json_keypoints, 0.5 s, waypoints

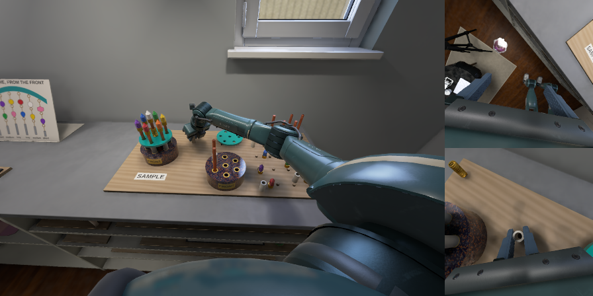R 691 -238 44, 52 8 -85, 16 -99 0, 19. L 467 368 296, 0 0 -100, 0 -100 0, 110. Base. Head -32 40. Camera 102 -45 489, 65 -40 -65, -52 -85 0
{"right": {"points": [628.5, -248.7, 146.2, 688.0, -219.4, 44.3, 694.0, -257.6, 44.2]}, "left": {"points": [466.5, 367.5, 416.3, 466.6, 302.5, 296.3, 466.5, 432.5, 296.3]}, "base": [0.0, 0.0, 0.000], "head": [-0.552, 0.704]}

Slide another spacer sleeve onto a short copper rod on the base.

{"right": {"points": [595.4, -246.6, 233.9, 655.4, -219.9, 132.2, 660.6, -252.2, 132.1]}, "left": {"points": [466.2, 367.3, 416.4, 466.5, 302.6, 296.2, 466.3, 432.6, 296.5]}, "base": [-0.4, -0.1, 0.000]}
